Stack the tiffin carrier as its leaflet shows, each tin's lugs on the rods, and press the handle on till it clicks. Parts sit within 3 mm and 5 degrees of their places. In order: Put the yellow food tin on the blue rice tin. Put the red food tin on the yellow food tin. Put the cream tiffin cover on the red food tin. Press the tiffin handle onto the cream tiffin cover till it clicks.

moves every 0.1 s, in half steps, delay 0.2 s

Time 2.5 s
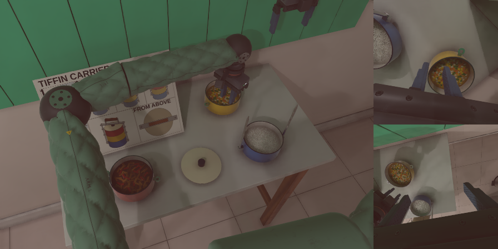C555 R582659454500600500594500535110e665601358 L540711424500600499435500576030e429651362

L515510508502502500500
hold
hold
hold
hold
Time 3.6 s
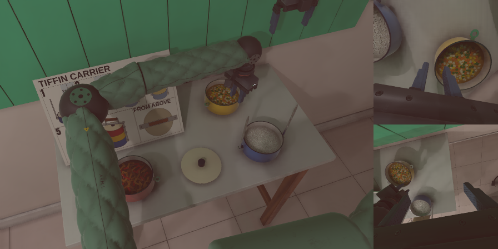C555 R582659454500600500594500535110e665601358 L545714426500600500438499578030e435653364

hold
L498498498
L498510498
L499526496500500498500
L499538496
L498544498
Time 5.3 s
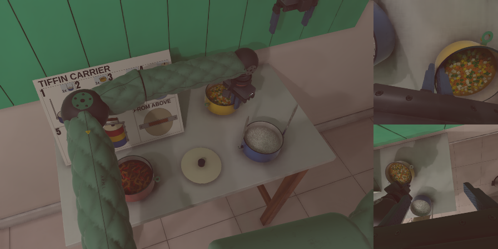C555 R582659454500600500594500535110e665601358 L545725426500600500438500578004e434659365

L498494498
L498482498
L501464496
L504434490502504500500
L507406479502508500500e513460496
L514392464502512500500e513448492
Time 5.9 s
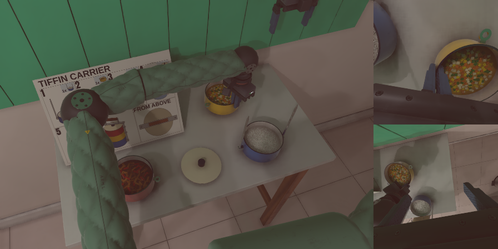C555 R581659454500600500594500535110e665601358 L545721426501600499438501578004e434657365

L520390450502514502500e515450492
L526400439502516502500e515456492
L531404432502518500500e517456493
L534414426502516500500e519462493
L534418422502516500500e521462493
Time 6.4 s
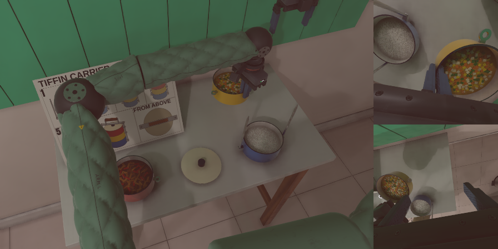C555 R582659454500600500594500535110e665601358 L550695414501600499448501585004e435642361

L537424417502516500500e523464493
L539426415502516500500e527464494
L540434409502516502500e529468496
L543438405502516500500e531468497
L543454407502516500500e531476499
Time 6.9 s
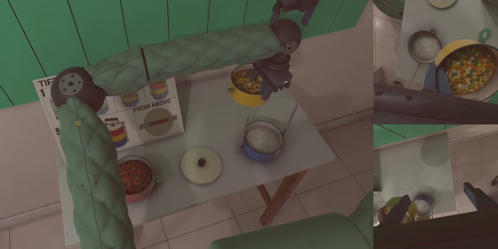C555 R582659454500600500594500535110e665601358 L560675393501600500461501592004e440631358

L538468413500514500500e533482499
L526492439e524496504
L513508466502502500500e515506506
L504510486e507510507
Le505508505
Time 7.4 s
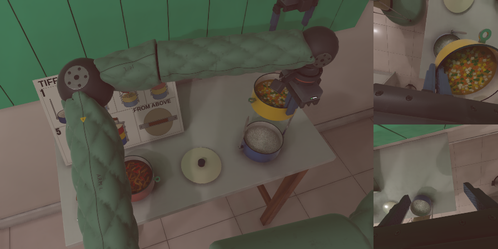C555 R582659454500600500594500535110e665601358 L569668373500600499471501596004e445626357

hold
hold
L498506498504504501500
L498520498504508501500
L496540497504508501500
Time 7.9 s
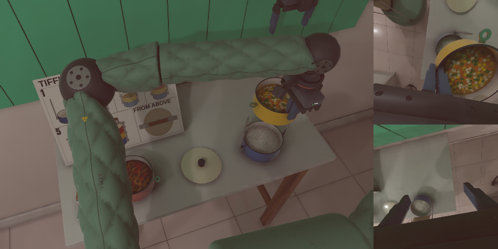C555 R582659454500600500594500535110e665601358 L570670372501600500471500596004e445627358

L496552499504506501500e500532514
L496550499e500526512
L498538498e502526512
L499530496e502522510
L499530496e503520509
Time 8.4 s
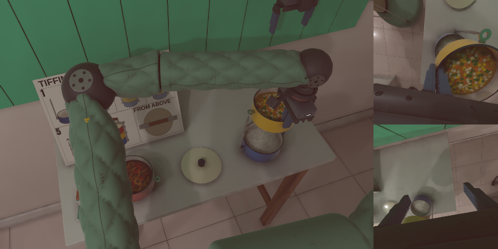C555 R581659454500600500594500535110e665601358 L569682373500600501476499597004e444633360

L498532498e503522509
L498540498e502526510
L499554496e504536515
L498562498e504538515
L500564498e504540515
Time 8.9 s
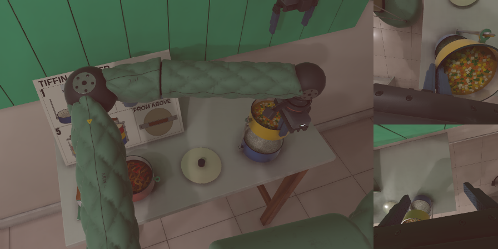C555 R582659454500600500594500535110e665601358 L569693373500600501476499597004e444638362

L500558498e506536513
L499542496e502530510
L499526496e501524508
L499514496e501518506
L500508498e505512505
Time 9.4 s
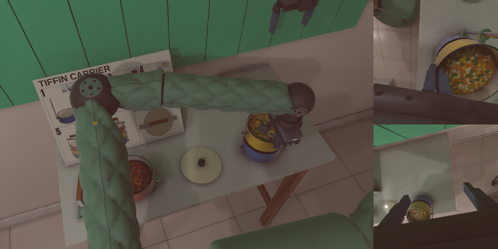C555 R582659454500600500594500535110e665601358 L569709373500600501476499597004e444646365

L500502498e506506503
L500500498500500500518e504506503
hold
L498496498
hold
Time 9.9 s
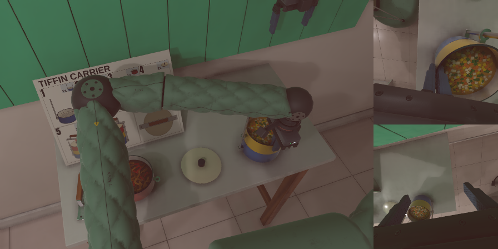C555 R582659454500600500594500535110e665601358 L569711373500600501476499597004e444646365

hold
hold
L500484498
L499468496500500500508
L489452492
L473446490
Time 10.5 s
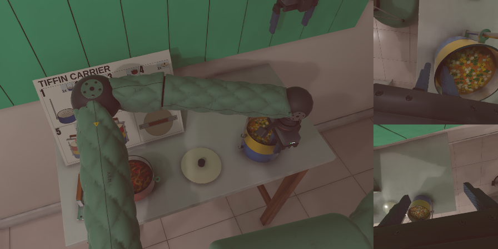C555 R582659454500600500594500535110e665601358 L569709373500600501476499597022e444645364

L442452481500504500500
L414470470500508500500e417496471
L398486466500510500500e404504465
L394494465500510500500
L396500466500510500500
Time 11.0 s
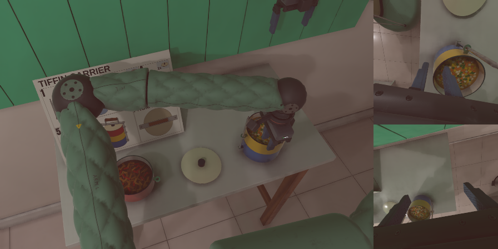C555 R581659454500600500594500535110e665601358 L555699368500600501480499598030e427641357

L394504465500510502500
L394508463500510502500e400526450
L394510463498510502500e401526444
L394510465498510500500e402534438
L396512466500510500500e405536433
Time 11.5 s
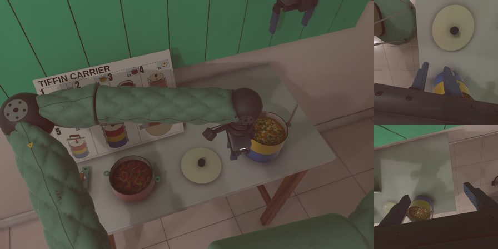C555 R582659454500600500594500535110e665601358 L528700360500600502489498599030e400646344

L396514466500510502500e404534426
L396514466500510502500e409536421
L398514466498510502500e414540418
L396516466498510500500e411542405
L396516466500510500500
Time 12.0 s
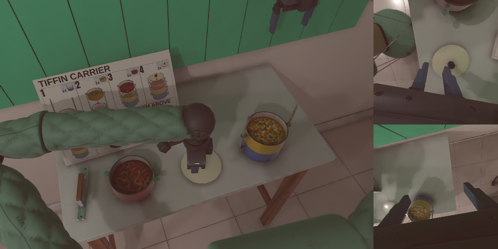C555 R581659454500600500594500535110e665601358 L500705351500600501498499600030e374654323

L396518466500510502500
L396518464500510502500
L398518466500510502500e435540385
L402518469500508500500e442534380
L414516470500506500500
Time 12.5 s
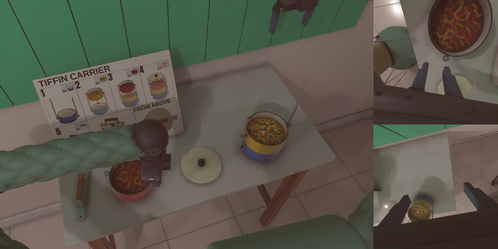C555 R581659454500600500594500535110e665602358 L473710342501600501507499600030e354665293

L437510478500504502500
L462506486
L483502493
L494500497500500500500
hold
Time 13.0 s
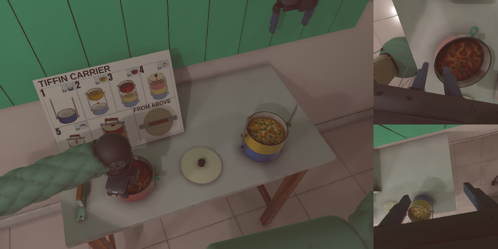C555 R581659454500600500594500535110e665602358 L455713337500600501512499599030e347669275

hold
hold
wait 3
L502498498
hold
L500498498
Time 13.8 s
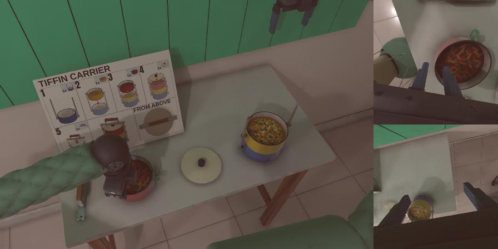C555 R581659454500600500594500535110e665602358 L455713337500600500512500599030e347669275

hold
L498504498
L496518497
L497532495
L497542495
L498540498
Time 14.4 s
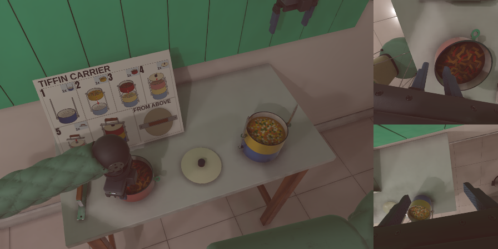C555 R581659454500600500594500535110e665602358 L455716337500600500512500599030e346672274

L498528498
L500514498
L500504498
hold
L500498498500500500470
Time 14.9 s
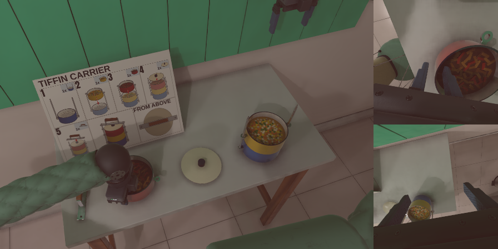C555 R581659454500600500594500535110e665602358 L455724337500600500512500599030e346676274

hold
hold
hold
hold
hold
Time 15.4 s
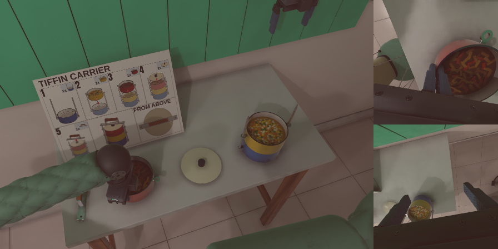C555 R581659454500600500594500535110e665602358 L455724337500600500512500599004e346676274

L498496498
L498484498
L502468498e505482507
L521442505502498500500e512466530
L543420513502496500500e521456558
L564412520502494500500e534450584
L577416524502492498500e544444594
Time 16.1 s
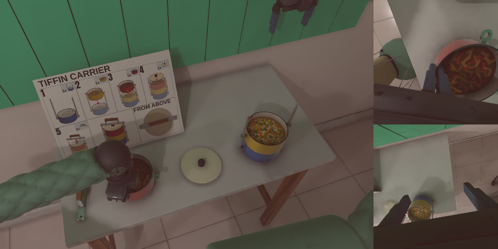C555 R581659454500600500594500535110e665602358 L457717337500600499511501599004e348669280

L585424525502490498500e552440597
L587428526502490498500
L589430526502490500500
L589432526504490501500
L589436526504490499500e571444580
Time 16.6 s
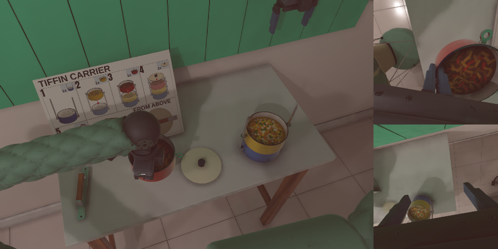C555 R581659454500600500594500535110e665602358 L478697344500600499503501600004e363652306

L591436526502490498500e575444576
L591438526502490498500e578450573
L595440529502490498500e582450569
L593444529502490498500e586450562
L595444529502490500500e588452558
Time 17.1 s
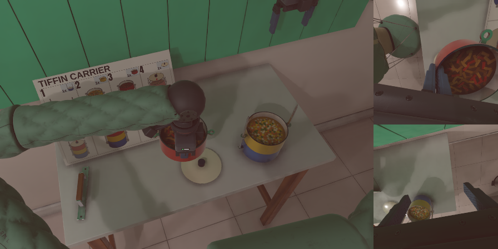C555 R582659454500600500594500535110e665601358 L503681352500600499493501600004e384636326

L595446527504490501500e591456555
L597450527504490499500e591460551
L599452529502490498500e594462547
L601454530502490498500e598464546
L599460529502490500500e599470542
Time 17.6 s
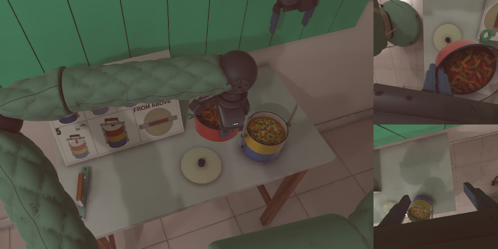C555 R582659454500600500594500535110e665601358 L529668360500600499484501599004e409623339

L601468530504490501500e601474538
L605478530504490501500e606478537
L603488530502490498500e602488536
L587514526502492498500e586504536
L570538521502494498500e572516533
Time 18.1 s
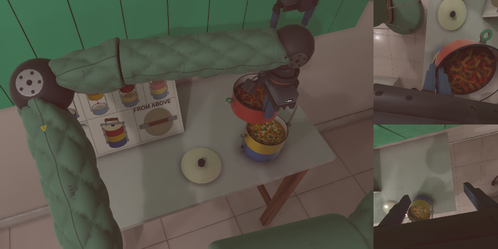C555 R582659454500600500594500535110e665601358 L557660369500600499475501597004e436615348

L539542512504496501500
L514532504
L498514498
L496500497
hold
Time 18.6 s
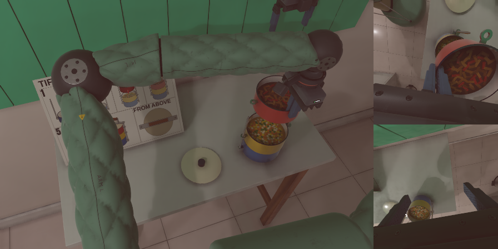C555 R581659454500600500594500535110e665601358 L570669373500600500471500596004e445617353

hold
L500508498
L498524498504502499500
L496542497
L496552497e502530516
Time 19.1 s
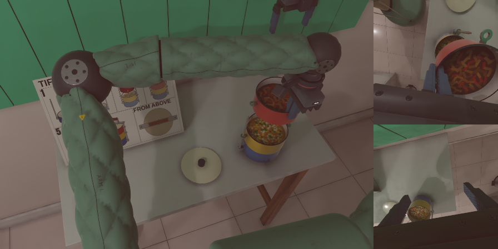C555 R582659454500600500594500535110e665601358 L570672373500600500471500596004e445619354

L499550496e506526515
L501538496e506522513
L498528498e504518511
L498528498e504520511
L498534498e504522511
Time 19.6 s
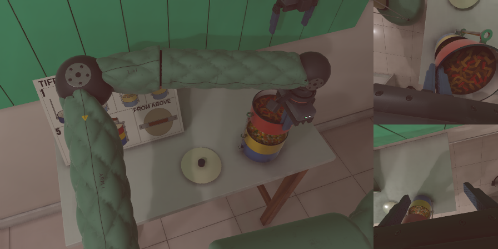C555 R582659454500600500594500535110e665601358 L570684373501600501472500596004e445624356

L498540498e506526513
L498536498e504524513
L498526498e504518511
L498516498504500501500e505514509
L498508498e505512507
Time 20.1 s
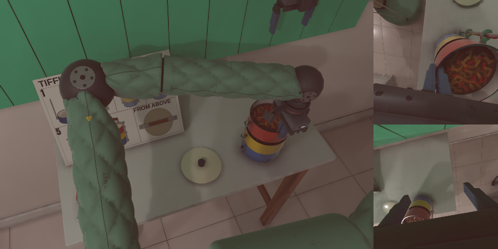C555 R581659454500600500594500535110e665601358 L570695373501600501472500596004e445629358

L498502498e505508505
L498500498500500500518e506506503
Le504506503
L500496498
hold
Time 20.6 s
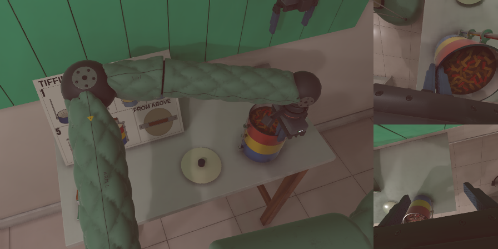C555 R582659454500600500594500535110e665601358 L570697373500600501472500596004e445629359

hold
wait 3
L497496495
hold
hold
hold
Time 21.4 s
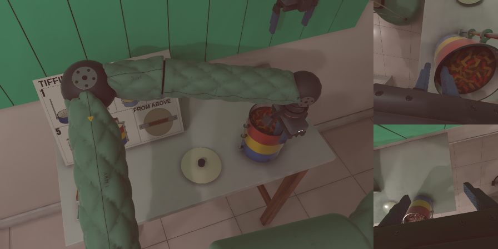C555 R582659454500600500594500535110e665601358 L569697373501600501472499596022e445629358

L498484498
L498466498500500500528
L492436497500504500500
L483414495500508500500
L454408495500516500500e461480478
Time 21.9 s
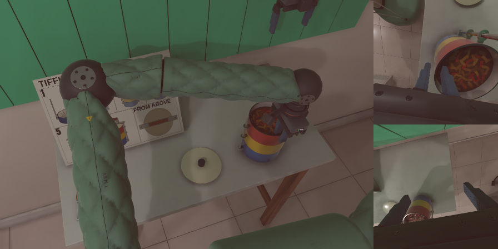C555 R582659454500600500594500535110e665601358 L569693373501600501472499596022e444627357

L426424493500526500500e437492476
L402450491500530500500e415512475
L392478489500530500500e404532477
L390510489500530502500e404548479
L392528491500530502500e404556477
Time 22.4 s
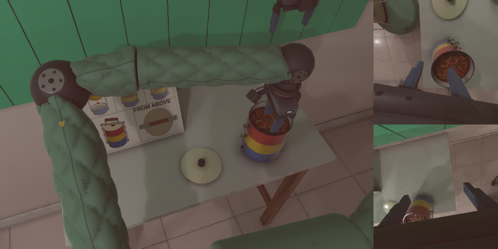C555 R581659454500600500594500535110e665601358 L552675372501600501492499600050e425625350

L398548490500530502500e410564478
L404562491500530502500e414570479
L416574491500530502500e426574482
L429586491500530500500e434580484
L442598493500530500500e447582488
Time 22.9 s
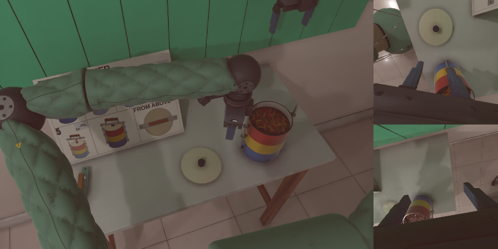C555 R582659454500600500594500535110e665601358 L526686370501600501519499598050e401640343

L454600495500528502500e460578494
L468598495500526502500e474574500
L481592495500522500500e481570503
L490568496500514500500e489552504
L496544497
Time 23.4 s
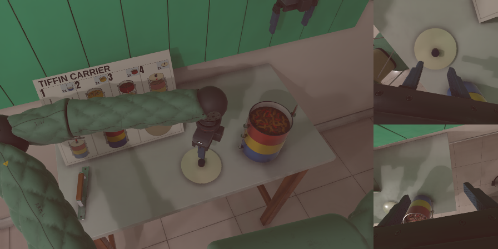C555 R582659454500600500594500535110e665601358 L513712369500600500544500590050e390659340

L498518498
hold
hold
hold
L500508498
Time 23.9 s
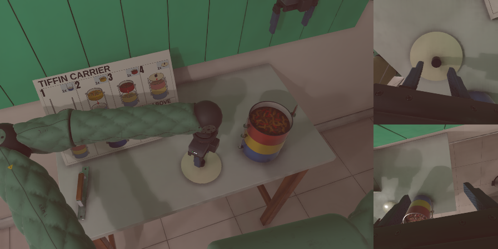C555 R582659454500600500594500535110e665601358 L512721369500600500548500588050e390663341

L502522500
L502532500
L500534498
L499528496
L498518498
L498508498
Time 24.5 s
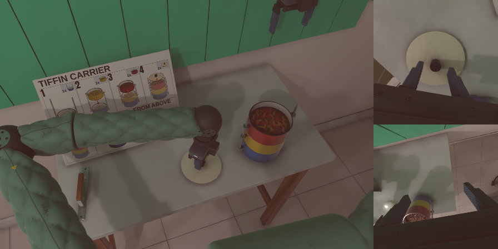C555 R581659454500600500594500535110e665601358 L513728369500600500548500588050e390668342

hold
hold
L500498498500500500460
L500498498500500500460
L498496498500500500460
L498496498500500500460
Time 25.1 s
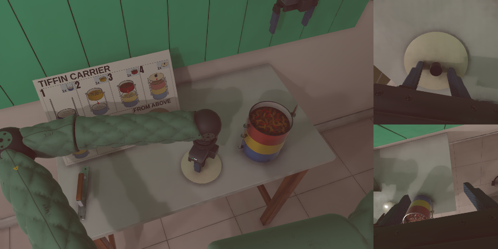C555 R582659454500600500594500535110e665601358 L513730369500600500548500588050e390669342

L498498498500500500477
hold
L500494498
L500482498
L498464498
L498436498e499464494
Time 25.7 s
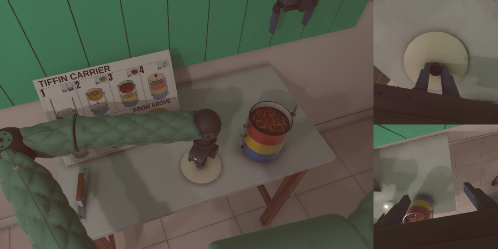C555 R581659454500600500594500535110e665601358 L513730369500600500548500588023e390668342

L500410498502502500500
L502390498502506500500
L504384499500510500500
L510384502500520500500e514448498
L517382507500530500500e525450506
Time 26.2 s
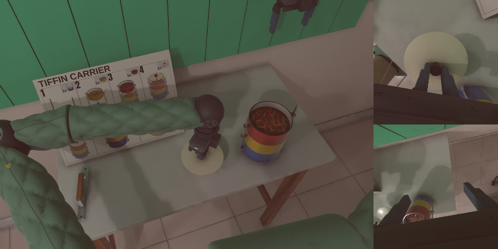C555 R582659454500600500594500535110e665601358 L513709369500600501550499586023e391655340

L531388511500534500500e538456516
L544396515500534500500e551464526
L564408520500534500500e571468539
L579422526500534500500e584472547
L592444532500534500500e595482553
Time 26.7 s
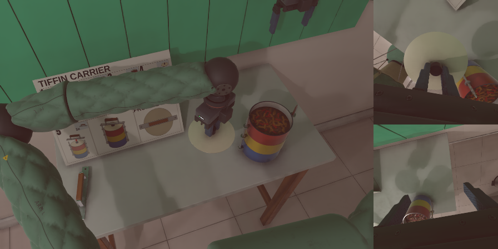C555 R582659454500600500594500535110e665601358 L521681372500600500572500570023e402642344

L598466535500534500500e601492554
L605484539502534500500
L605500539502532498500
L602514536502530498500e600522548
L588520532502526498500e587520538
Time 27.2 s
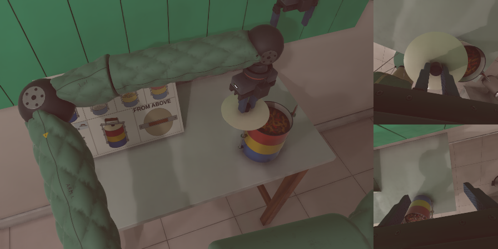C555 R582659454500600500594500535110e665601358 L547670382499600500590501544023e429639357

L563518522502516498500
L541514512500508498500
L517506505
hold
L498498498
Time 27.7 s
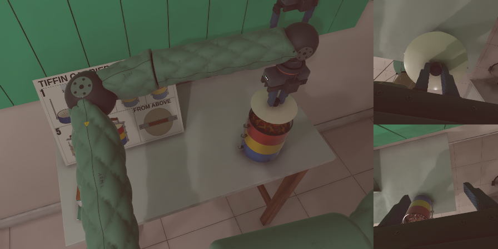C555 R582659454500600500594500535110e665601358 L565675389500600500596500529023e443642363

hold
hold
hold
L499510496
L499526494502500502500
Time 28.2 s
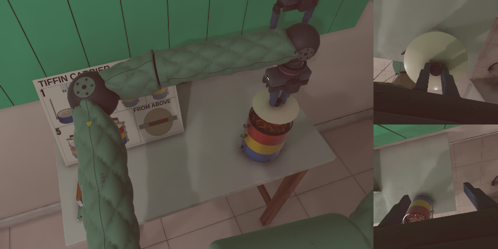C555 R582659454500600500594500535110e665601358 L565676389501600500596500529023e444642363

L497542493
L499550496
L498542498e497528508
L498530498
L499518496
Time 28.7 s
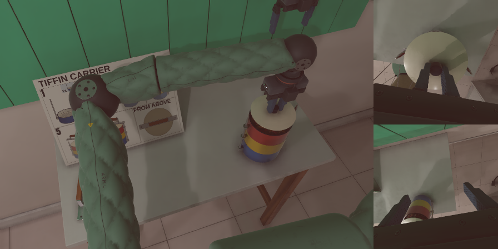C555 R582659454500600500594500535110e665601358 L565685389499600501596500529023e443647365

L501510496
L500504498
L498500498500500500517
L498498498
hold
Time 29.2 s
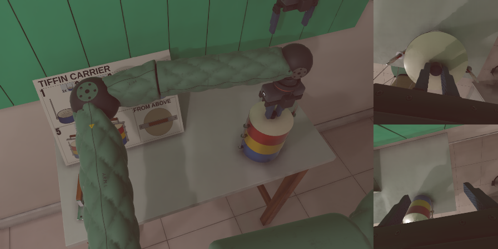C555 R582659454500600500594500535110e665601358 L565690389500600500596500529023e442649365

L498496498
hold
hold
hold
L498484498
L496466497500498500540
